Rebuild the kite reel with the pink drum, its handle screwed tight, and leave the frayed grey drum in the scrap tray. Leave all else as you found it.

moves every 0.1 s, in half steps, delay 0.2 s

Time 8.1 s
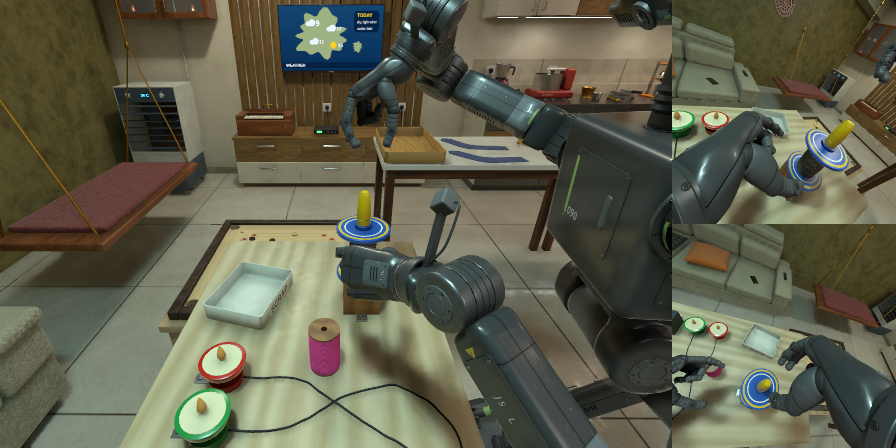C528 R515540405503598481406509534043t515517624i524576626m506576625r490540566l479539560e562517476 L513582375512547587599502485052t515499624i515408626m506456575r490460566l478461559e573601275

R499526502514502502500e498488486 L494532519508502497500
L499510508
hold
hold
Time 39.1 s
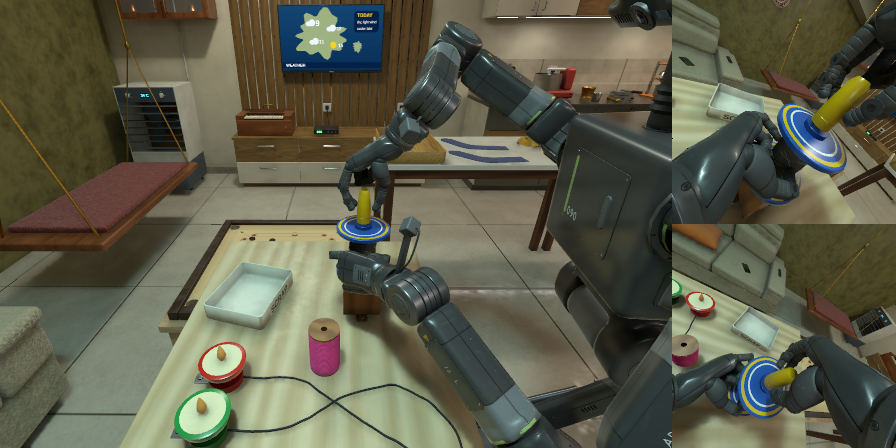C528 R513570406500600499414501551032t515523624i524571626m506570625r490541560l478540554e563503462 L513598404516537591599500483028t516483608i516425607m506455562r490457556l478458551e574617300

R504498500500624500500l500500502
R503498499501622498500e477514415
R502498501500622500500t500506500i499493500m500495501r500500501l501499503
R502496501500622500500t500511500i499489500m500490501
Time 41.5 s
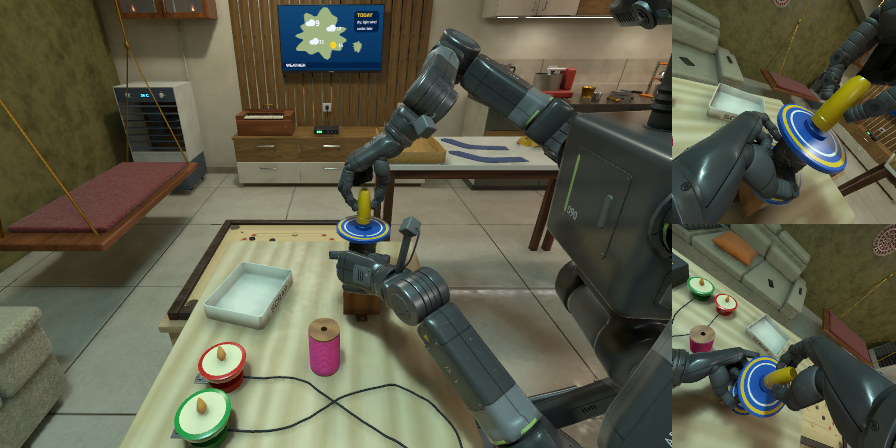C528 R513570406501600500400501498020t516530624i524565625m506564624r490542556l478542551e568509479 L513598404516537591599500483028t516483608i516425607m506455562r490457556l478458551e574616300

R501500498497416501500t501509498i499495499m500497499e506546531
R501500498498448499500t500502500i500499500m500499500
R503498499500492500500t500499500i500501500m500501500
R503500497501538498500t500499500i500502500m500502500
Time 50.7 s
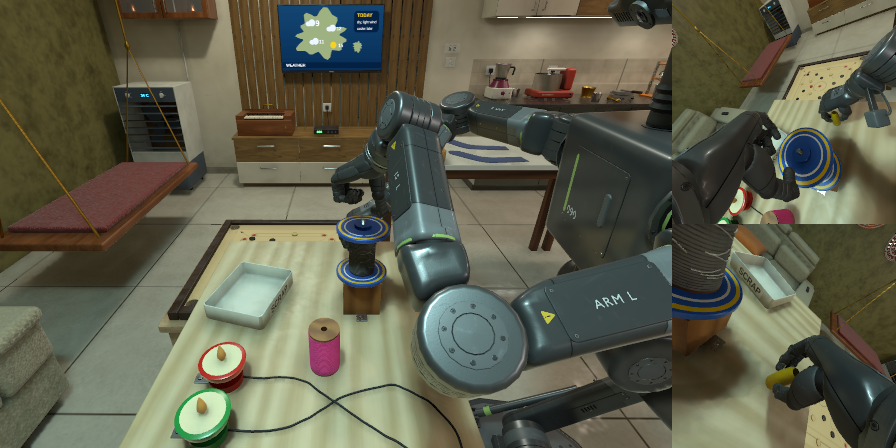C528 R514622448494600500400494494020t515531624i524564625m506568625r490543556l478542551e587545507 L512572403504600506570502428029t516484607i516422607m506457575r490460566l479461560e531564314

L502530501
hold
hold
hold
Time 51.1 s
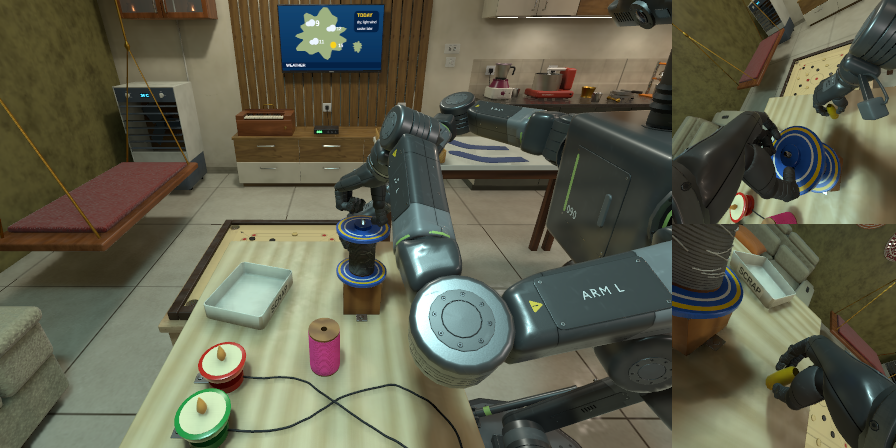C528 R514622448494600501400494494020t515531624i524564625m506568625r490543556l478542551e587546507 L513580406500600499567500426029t516484607i516422607m506457575r490460566l479461560e531566316

hold
hold
R500496496 L502500496
L501500494
hold
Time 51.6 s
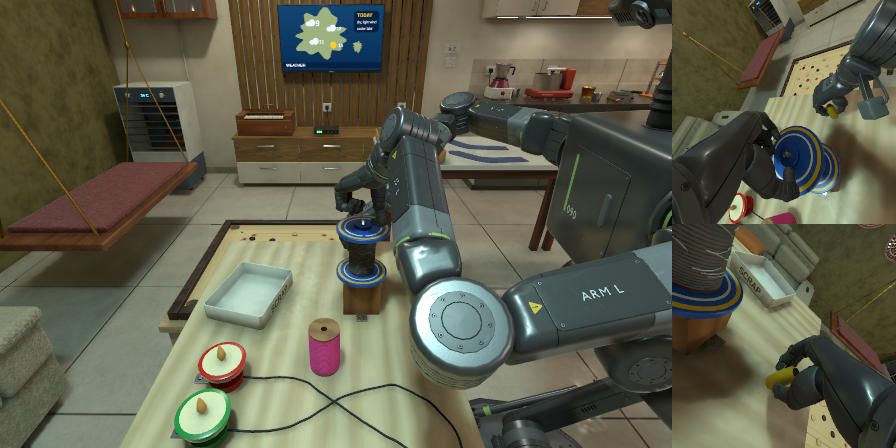C528 R514622448494600501400494494020t515531624i524564625m506568625r490543556l478542551e587546507 L513580406500600500567500426029t516484607i516422607m506457575r490460566l479461560e531566316

R499498497
hold
hold
Rt500505499i499497499m500497499 L503500499
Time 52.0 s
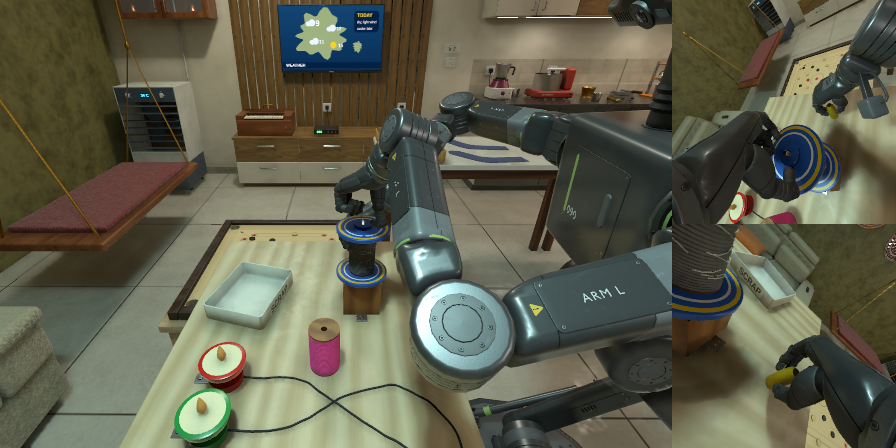C528 R514622447494600501400494494020t515531624i524564625m506568625r490543556l478542551e587546506 L512580405500600500567500426029t516484607i516422607m506457575r490460566l479461560e531566316

Rt500501500i500499500m500499500 L503504499
Rt500499500i500501500m500501500 L503508499
R503496497t500499500i500502500m500502500 L503510497
Rt500498500i500503500m500503500 L502510496
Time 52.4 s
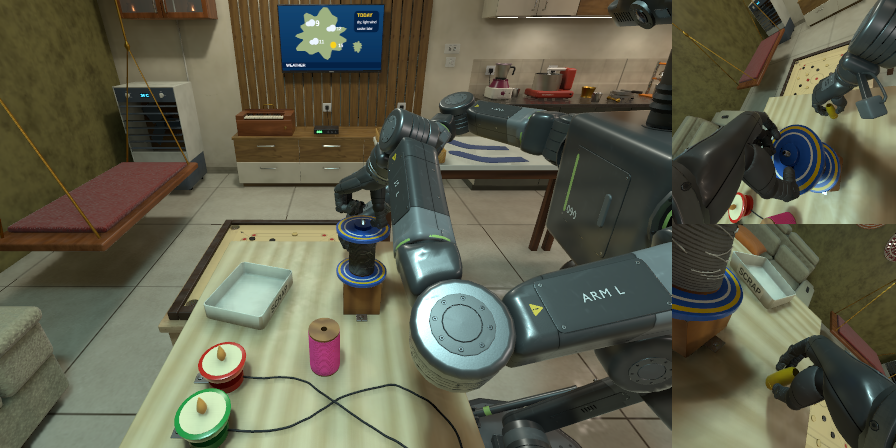C528 R514622447493600501400494494021t515530624i524565625m506568625r490543556l478542551e587546506 L513581405500600500567500426029t516484607i516422607m506457575r490460566l479461560e531567316

Rt500497500i500503500m500503500 L502510496
Rt500491500i500507500m500507500r500498502l500499502 L501510498
Rt500490500i500508500m500507500r500499503l500499503 L503510499
Ri500507500m500504500r500498507l501498506 L501508498
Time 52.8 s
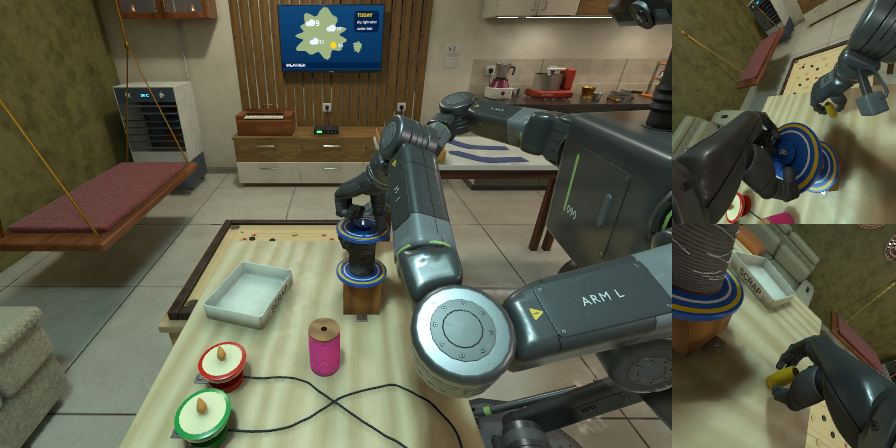C528 R514622447494600501400494494026t515528624i524568625m506571625r490543556l478542551e587545506 L513583405500600500567500426029t516484607i516422607m506457575r490460566l479461560e532568315

Rt500496500r500500505l500499504 L501498498
Rm500499500r500499503l500500503 Lt500501500
Rr500500502l500500502 L501498498
Rr500500502
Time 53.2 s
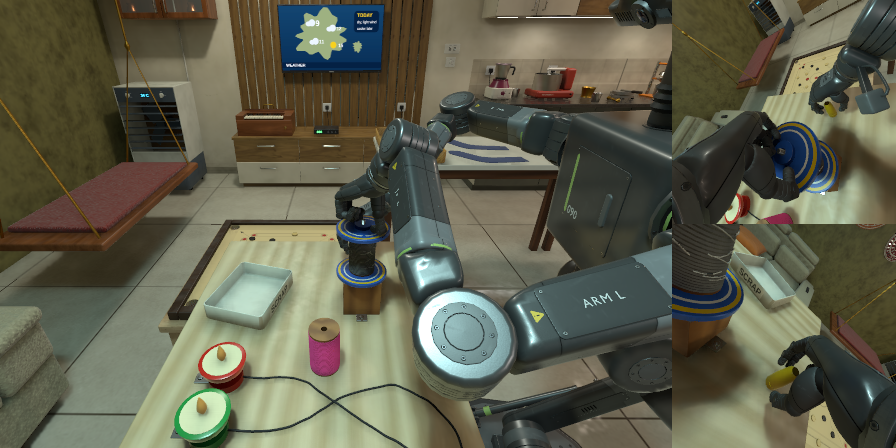C528 R514622447493600501400494494043t515518624i524576625m506577625r490541562l478540556e587545506 L513584405500600500567500426029t516484607i516422607m506457575r490460566l479461560e532568315

Rr500500502
Rl501500501
R501490498t500496500i500504500m500504500r500499501 Lt500497499i500504500
R501468498t500491500i500508500m500508500r500499501 Lt501491499i501509500
R501446498l500499501 L502498496t501488499i501512500
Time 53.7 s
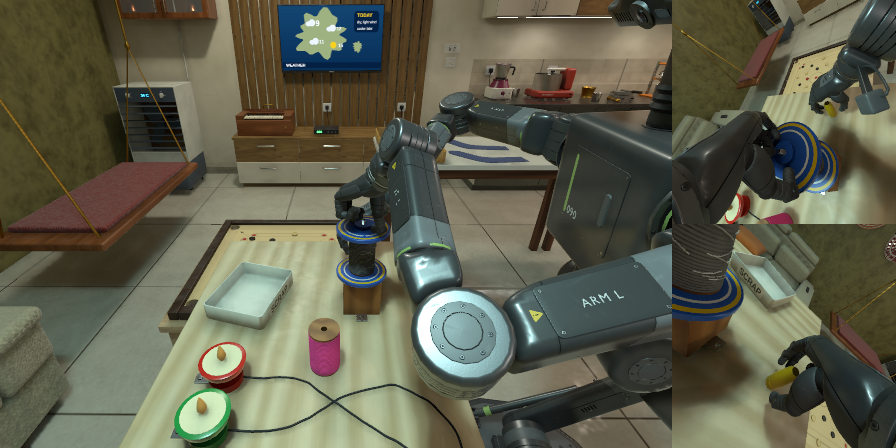C528 R514622447494600501400494494045t515517624i524577625m506577625r490541565l479540559e587545506 L512584405500600500567500426029t516484607i516423607m506457575r490460566l479461560e532568315

R501430498 Lt501490500i501512500
R503424499 L503500497t500499501i500501500
R501420498500502500500t501494500i500506500m500506500 Lt500501499i501504498m500500498r500500499l500500499
R501420498497504501500i500506500m500506500 Lt500496497i501508496m500500497r500500497l500500497
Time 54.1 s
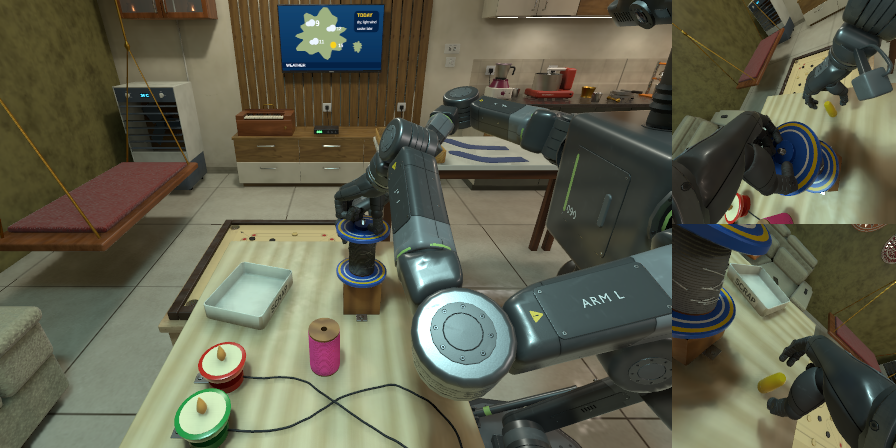C528 R514612447493600500400493494059t514509624i524584625m506584625r490540566l478539559e589542507 L512584405500600500567500426017t516476607i517431609m506457575r490460566l479461560e532568315

R501418498496504500500 L502500496t501492497i502510496m500500497l501500497
R503416499494506499500t500498500e520466505 L502492496m500500497r500500497
R503414499491506500500e521462503 L502474496t501490497i502512496m500500497r500500497l501499497
R501412498491506500500e517468501 L503456499m500500497
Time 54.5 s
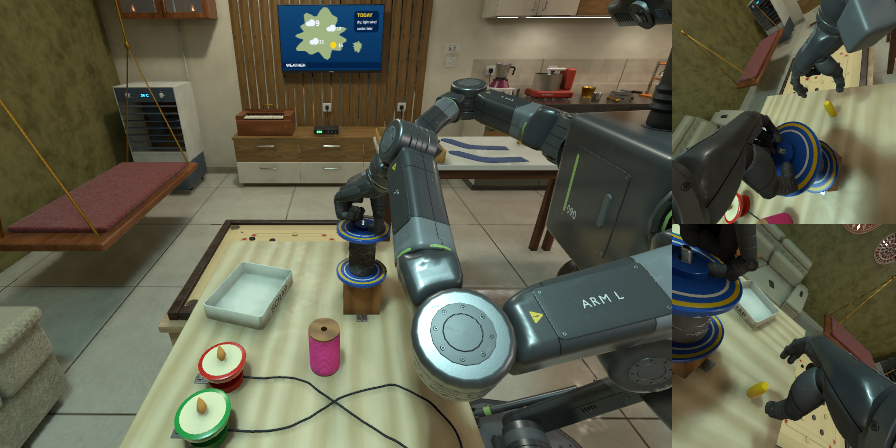C528 R514596447493600498400493496070t515504624i524590625m506590625r490540566l478539560e592536508 L513584405500600500567500426018t517477606i517431607m506457572r490460563l479461557e532569315

R501414498493506501500e513474499 L503444499m500500497r500500497l500500498
R501414492493508501500 L502444495500498500500m500500497r500500497l500500498
R502418481491508500500 L501446487
R501426468487510499500 L501454470500494500500i502512495m500500497r500499497l500499498
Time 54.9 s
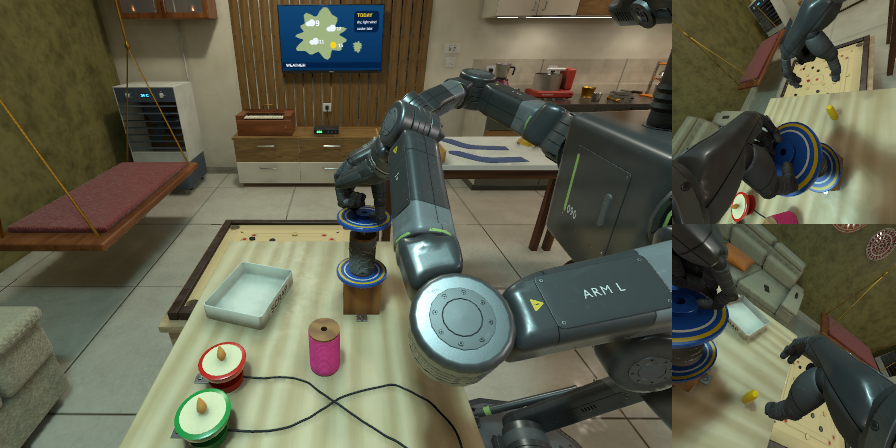C528 R514578447492599492400492502071t515503624i524590625m506590625r490540566l478539560e596528508 L513575405500600500567500426017t517477607i517432608m506457567r491460560l479460554e530563317

R501444454483514499500 L500468436500484500500
R501464444478518501500 L499484405502476501500
R503484431475520502500 L501494386500472500500t500490496m500499498r499499499l500499499
R502496422475520502500e464486477 L501498380500470500500
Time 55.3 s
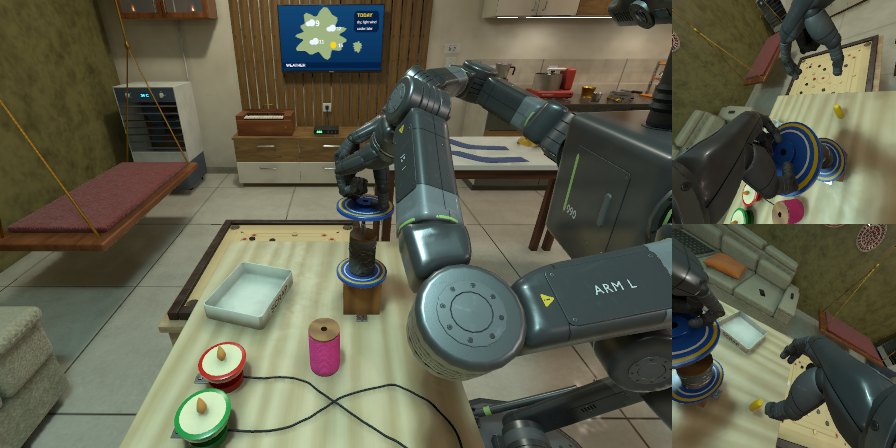C528 R514566439491598482401493512071t515503624i524590625m506590625r490540566l478539560e593524506 L512568394500600500574500433017t517477607i517432608m506457564r491459557l479459552e531560310

R503506416475520502500e455484469 L501498380500470500500
R503512411473522501500 L500498379500470500500m500499499r500498499
R502514409472522503500 L499498381498470499500e545482400
R502512413475520502500 L499498381498470499500e554472395
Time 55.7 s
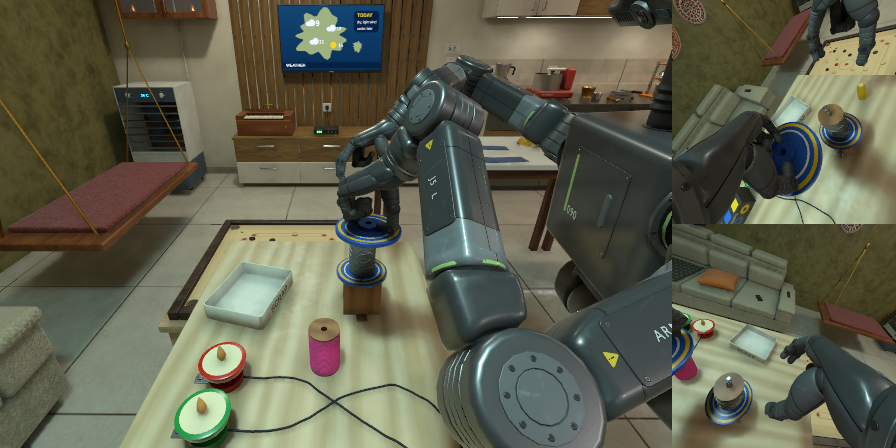C528 R514567422486593467404496527071t515503624i524590625m506590625r490540566l478539560e584521500 L512568371499600501586501449018t517477607i517432608m506455563r490458556l478458551e537562291

R504510427479518502500 L501498382498470499500e560478400
R504508447484514502500 L501496382501470498500
R502502472 L501496382500470500500
R501500492496502500500 L501496382500470500500
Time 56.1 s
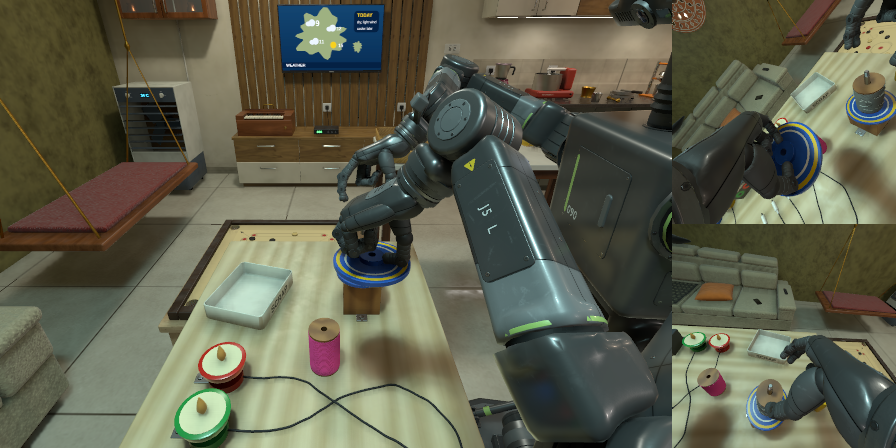C528 R514569408481588456408499538071t515503624i524590625m506590625r490540566l478539560e576521494 L512568350500600500594500465018t517477607i517432608m506455562r490457556l478458551e545558276

L500498384498470499500
L499498385498470499500
L500498384498470499500
L501496391500472500500
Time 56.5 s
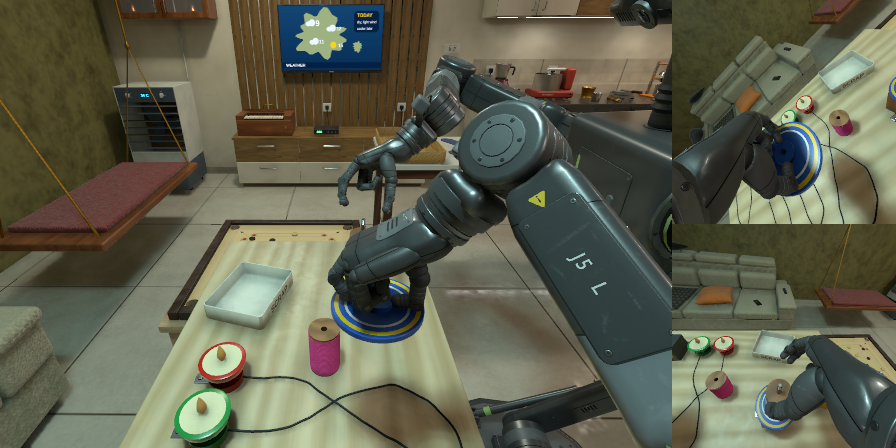C528 R513569406480587454408500540071t515503624i524590625m506590625r490540566l478539560e574521492 L511568327500600501599500486018t517477607i517432608m506455562r490457556l478458551e561557260

L503496411500476500500
L502496442500484500500
L500496471
hold
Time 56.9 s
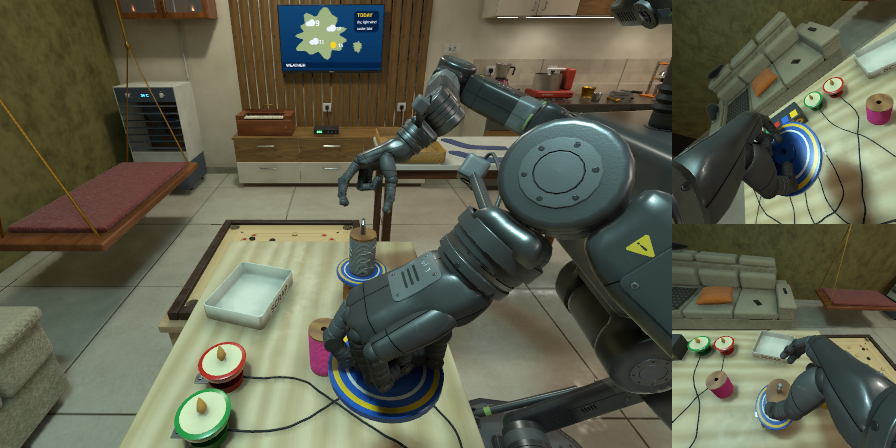C528 R514569406480587454408500540071t515503624i524590625m506590625r490540566l478539560e574521492 L511568307500600501600500503018t517477607i517432608m506455562r490457556l478458551e577553250

hold
hold
hold
hold
L503498503
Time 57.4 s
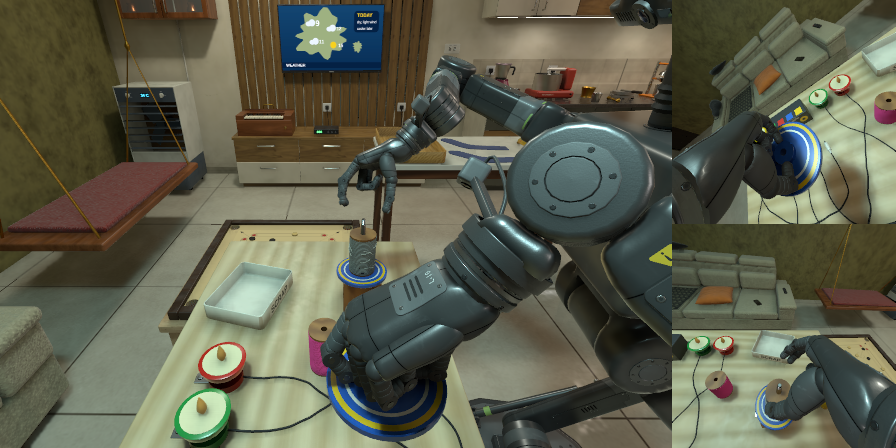C528 R513569406480587454408500540071t515503624i524590625m506590625r490540566l478539560e574521492 L511568304500600501600500505018t517477607i517432608m506455562r490457556l478458551e580552248

R502498505 L502498505
L502498505
hold
hold
R501502503t500501500i500499500m500499500
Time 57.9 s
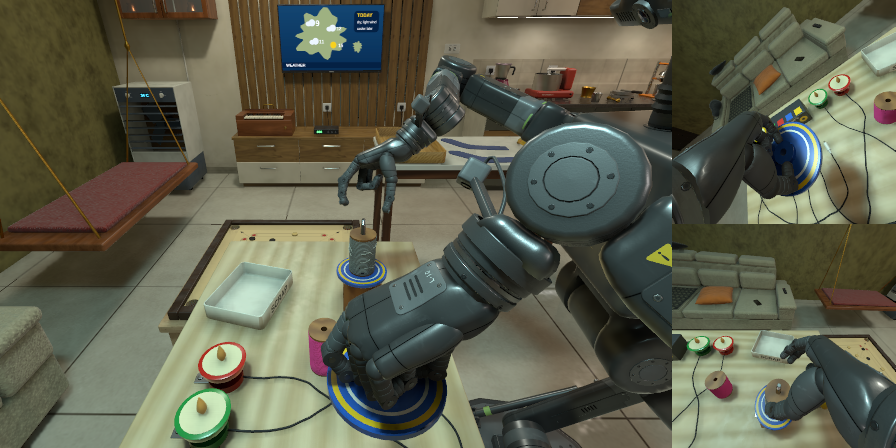C528 R513569406480587454408500540071t515503624i524590625m506590625r490540566l478539560e574522492 L511568305500600501600500505018t517477607i517432608m506455562r490457556l478458551e580552248

R501518503
R502536501
R502552501t500501500
R502558501
R503564503
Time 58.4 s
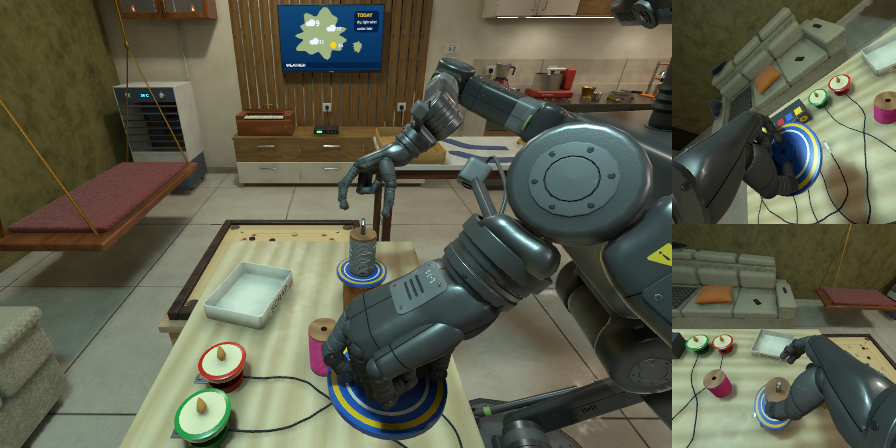C528 R513574406480587454408500540070t515504624i524589625m506589625r490540566l478539560e573525492 L511568305500600501600500505018t517477607i517432608m506455562r490457556l478458551e580552248

R503562503t500503500i500497500m500497500e487530499
R501552503t500509500i500491500m500492500
R502538501t500512500i500487500m500488500
R502520501t500512500i500489500m500489500
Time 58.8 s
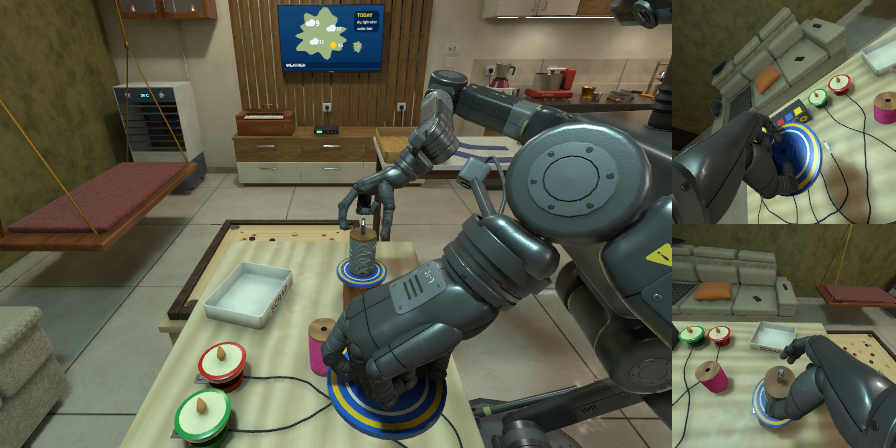C528 R513587406480587454408500540066t515506624i524587625m506587625r490540566l478539560e570531492 L511568305500600501600500505018t517477607i517432608m506455562r490457556l478458551e580552248

R502508501t500504500i499499500m500499500
Rt500509499i499498499m500498499r500501498l501501498
Rt501515498i499495499m500496498r500500497
Ri499493499m500494498r500500497l501501497
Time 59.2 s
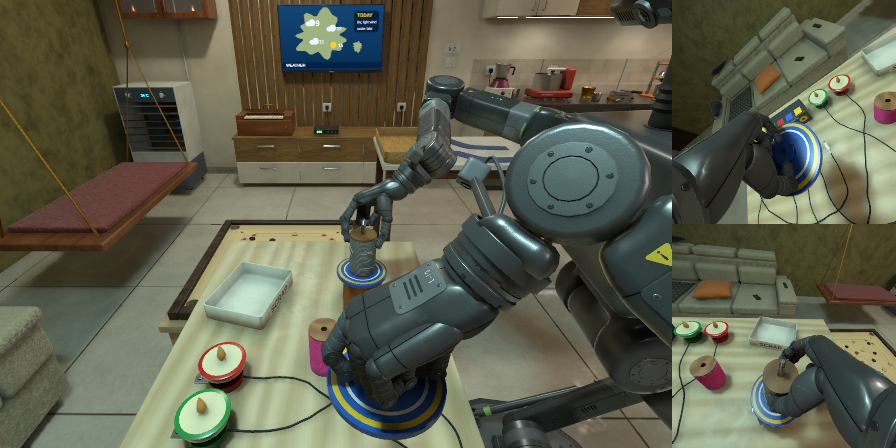C528 R513590406480587454408500540051t515513625i524579625m507579625r490540566l478539560e570533492 L511568305500600501600500505018t517477607i517432608m506455562r490457556l478458551e580552248

R501498503t500515498i499490500m500491499r500500497
Ri499490499r500500497l501500498
Rt500515498r500500497l500500498
Rr500500497l500500498
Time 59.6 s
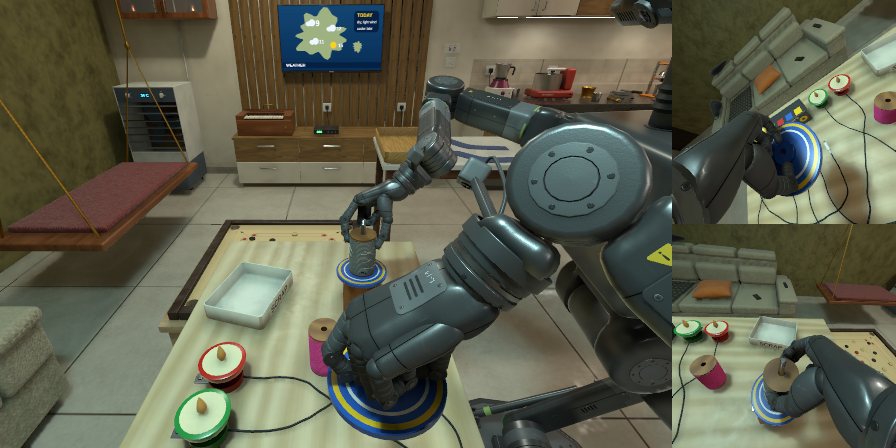C528 R513591406480587454408500540049t515515624i523579625m507579625r490540562l479540556e570533492 L511568305500600501600500505018t517477607i517432608m506455562r490457556l478458551e580552248

R502484501
R502458501i500492499r500501497l500501498
R501428503
R503410503 L503496503
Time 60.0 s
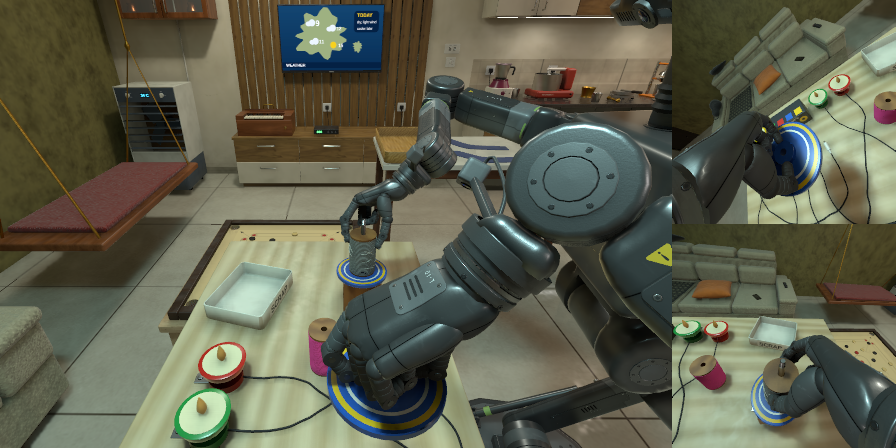C528 R513590406480587454408500540049t515515624i523578625m507579625r490540559l479540554e570533492 L511568305500600501600500505018t517477607i517432608m506455562r490457556l478458551e580552248

R501402503t502516498m499492498r500501499l500501498e522446501
R502402501e520446496
R502402501e521448496
R502402501r499501499
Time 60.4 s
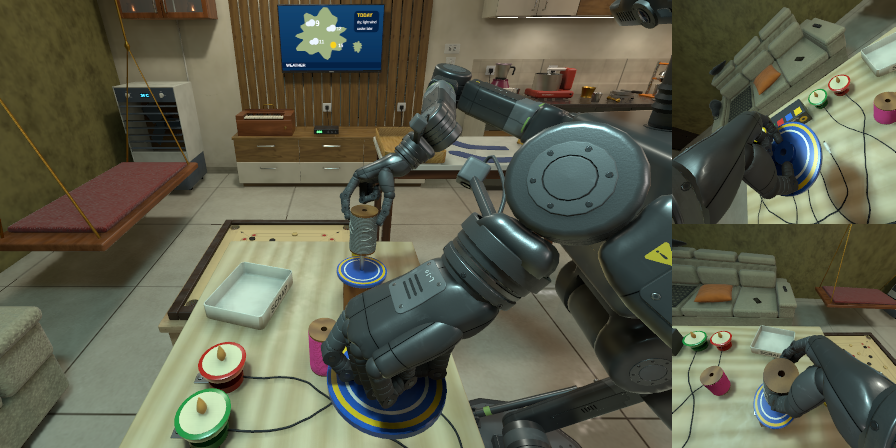C528 R513575406480587454408500540049t515515624i524578625m507579625r490541557l478541552e573524492 L511568305500600501600500505018t517477607i517432608m506455562r490457556l478458551e580552248

R483414503
R452438505
R418466507500502500500
R395490505
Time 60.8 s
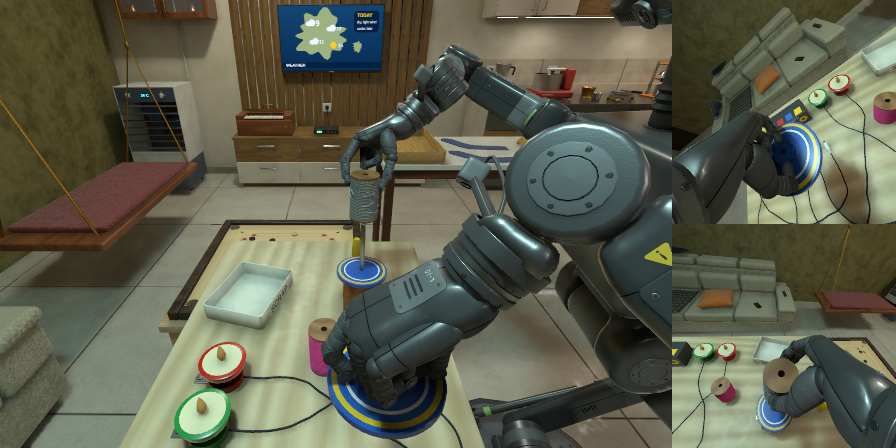C528 R511555406480587454408500540049t515515624i524578625m506579625r490542556l478542551e576515490 L511568305500600501600500505018t517477607i517432608m506455562r490457556l478458551e580552248

R386504506500504500500e455510458
R380510508e453516454
R382512508499504502500e452516450
R383514507
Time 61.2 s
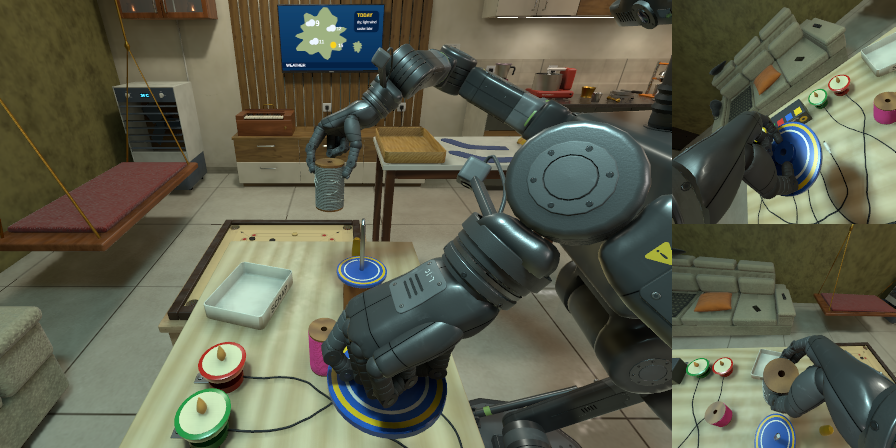C528 R494553407480587455409501541049t515515624i524578625m506579625r489542556l478542551e570516485 L511568305500600500600500505018t517477607i517432608m506455562r490457556l478458551e580552248

R387524506499504502500
R392540506499504502500
R403560507501504503500
R419580505
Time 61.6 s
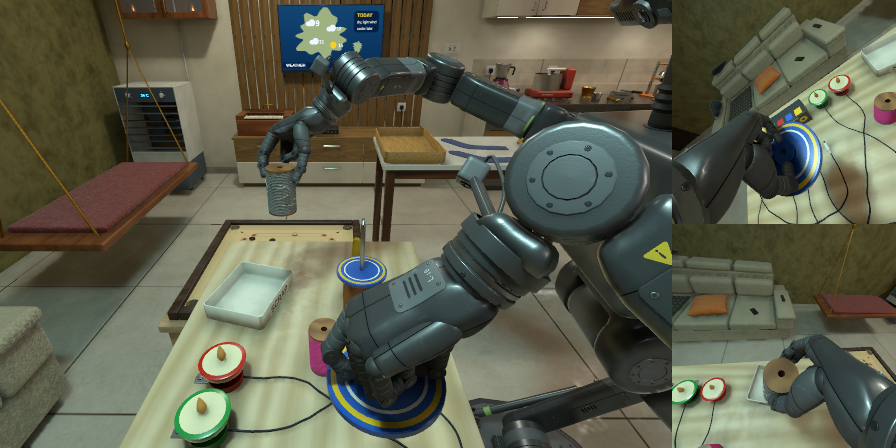C528 R468557408480587455410501543049t515515624i524578625m506579625r489542556l478542551e557522471 L511568305500600500600500505018t517477607i517432608m506455562r490457556l478458551e580552248

R440598506
R463610505499502502500
R482616505
R495618502
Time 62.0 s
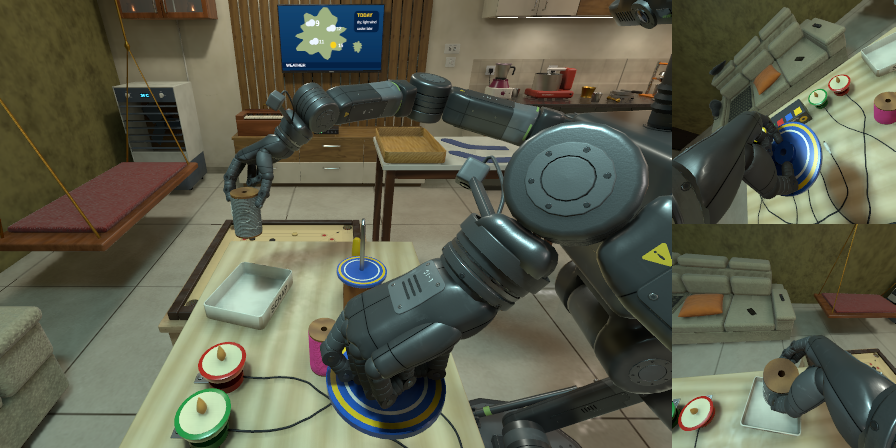C528 R453571408479587455410501544049t515515624i524578625m506579625r489542556l478542551e552530464 L511568305500600501600500505018t517477607i517432608m506455562r490457556l478458551e580552248

R502604501
R504582500
R504550502
hold
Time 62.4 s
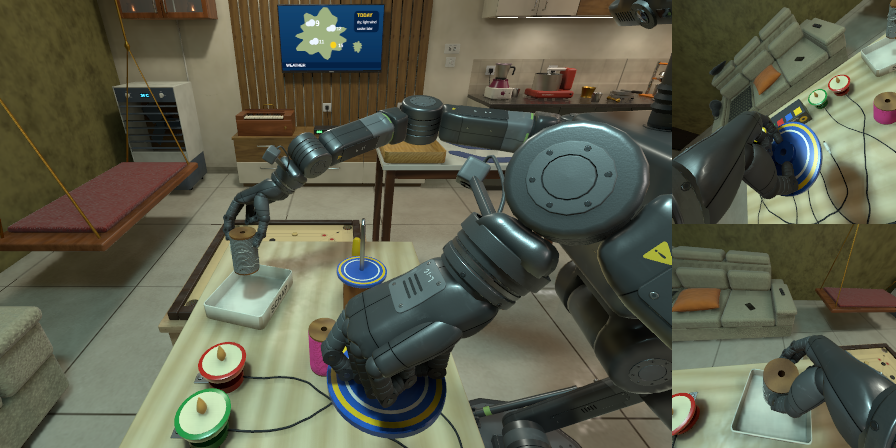C528 R450595409478587455410500544049t515515624i524578625m506579625r489542556l478542551e549544462 L511568305500600500600500505018t517477607i517432608m506455562r490457556l478458551e580552248

R502502501
hold
hold
R503518503
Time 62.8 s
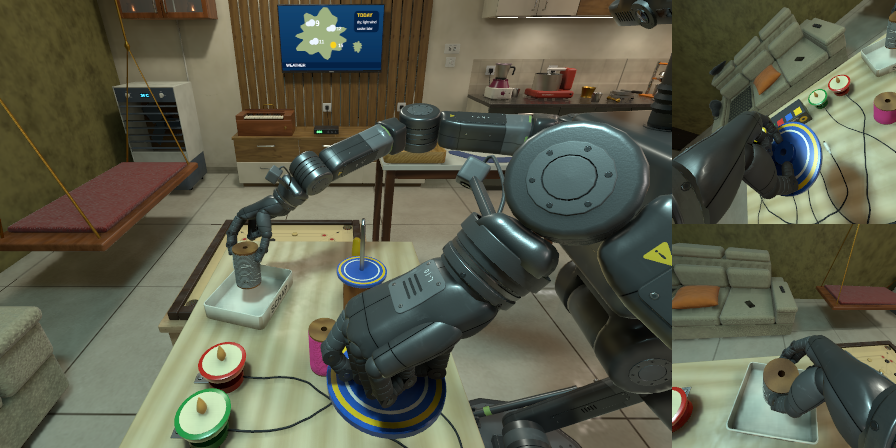C528 R451600408478587455410500544049t515515624i524578625m506579625r489542556l478542551e549546462 L511568305500600501600500505018t517477607i517432608m506455562r490457556l478458551e580552248

R503540503
R503552503
R502544501
R504534502
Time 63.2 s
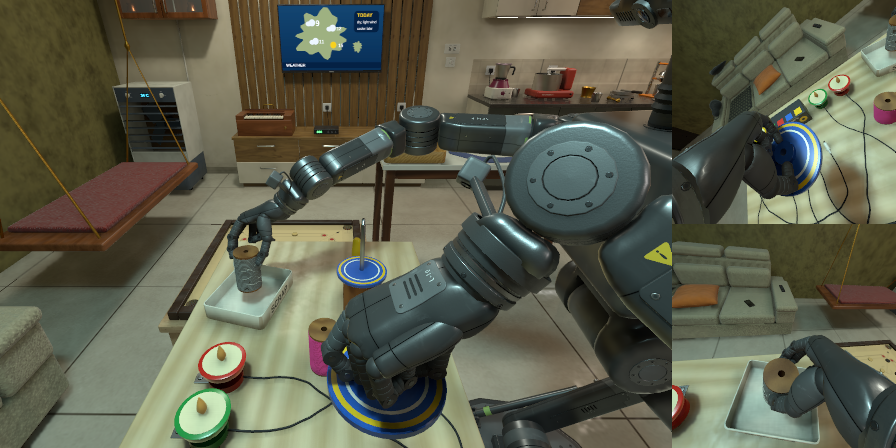C528 R451604409478587455410500544049t515515624i524578625m506579625r489542556l478542551e549548462 L511568305500600501600500505018t517477607i517432608m506455562r490457556l478458551e580552248

R504526502t501512498i499494499m501495499
Rt500504500i500498500m500498500
R502502501t500499500i500501500m500501500
Rt500499500i500501500
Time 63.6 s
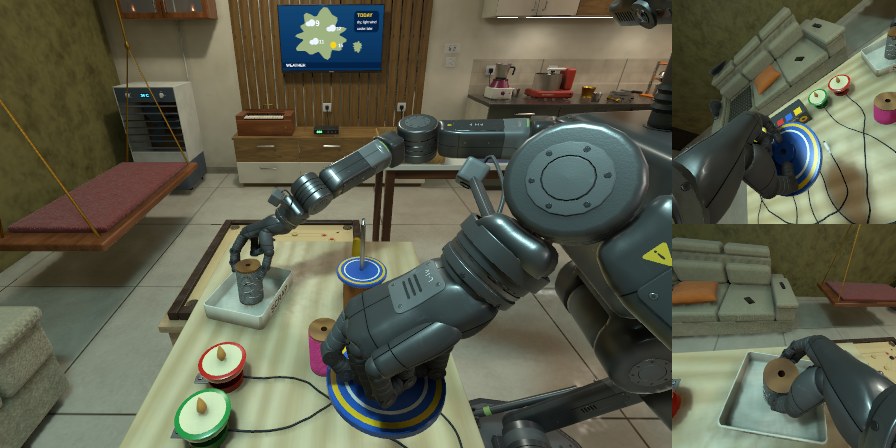C528 R451612409478587455410500544049t515515624i524578625m506579625r489542556l478542551e549552461 L511568305500600501600500505018t517477607i517432608m506455562r490457556l478458551e580552248

Rt500499500i500502500m500502500
Rt500498500i500502500m500502500
Rt500494500i500505500m500506500r500499501l500499501
Rt500490500i500510500m500511500r501497503
Ri499509500m500509500r500498506l501498505
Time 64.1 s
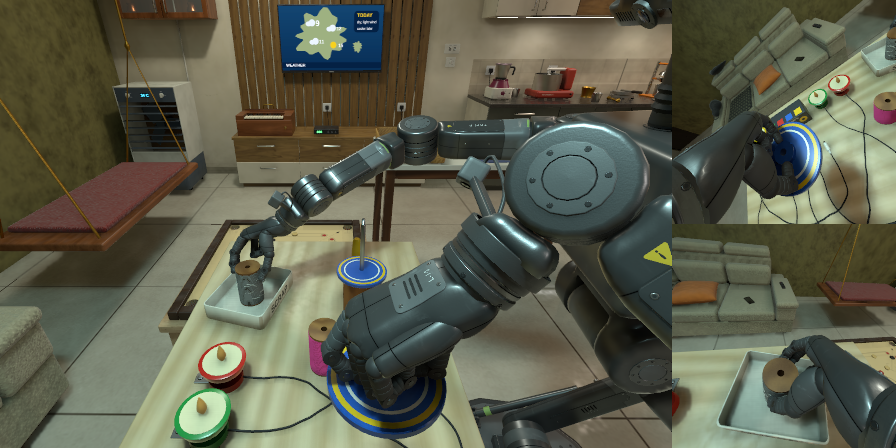C528 R451613409478587455410500544055t515512624i525581625m506581625r489542556l478542551e549553460 L511568305500600501600500505018t517477607i517432608m506455562r490457556l478458551e580552248

Rr500499505l501499504
Rl501499506
Rr500500502
Rr500500502l500499503
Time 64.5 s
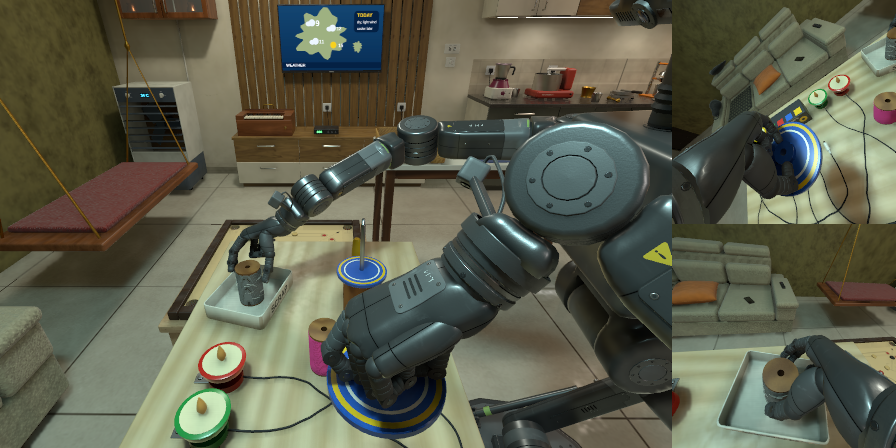C528 R451613409478587455410500544073t515502624i524591625m506591625r490540562l478540556e549553460 L511568305500600501600500505018t517477607i517432608m506455562r490457556l478458551e580552248

Rr500500502l500500502
Rr500500502
Rr500500502
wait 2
R503472503
R504444502
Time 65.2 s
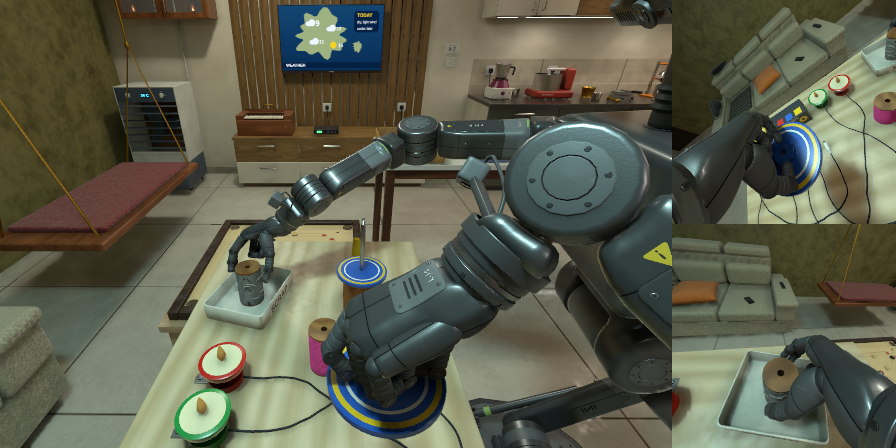C528 R451613409478587455410500544074t515502624i524591625m506591625r490540566l478539560e549553460 L511568305500600501600500505018t517477607i517432608m506455562r490457556l478458551e580552248

R508414497
R517404486e506440511
R534404467500496500500
R551418451500494500500
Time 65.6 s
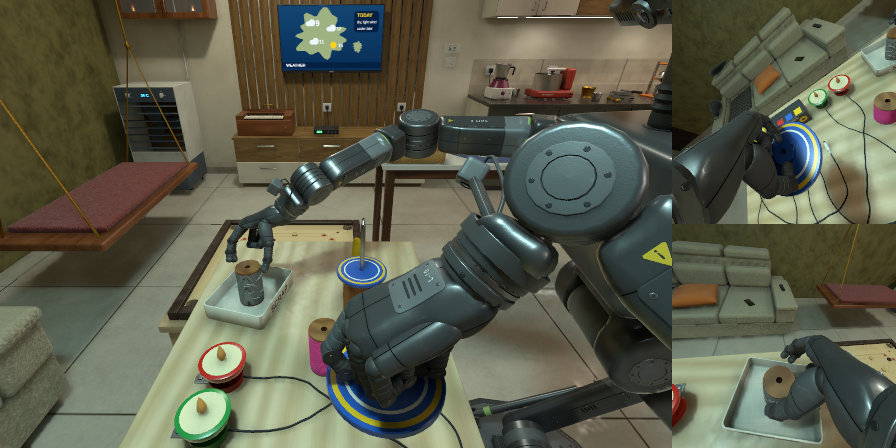C528 R451604408478587455410500545074t515502624i524591625m506591625r490540566l478539560e549548462 L511568305500600501600500505018t517477607i517432608m506455562r490457556l478458551e580552248

R564436437500492500500
R571448431500492500500
R575462426500490500500
R576472424500490500500
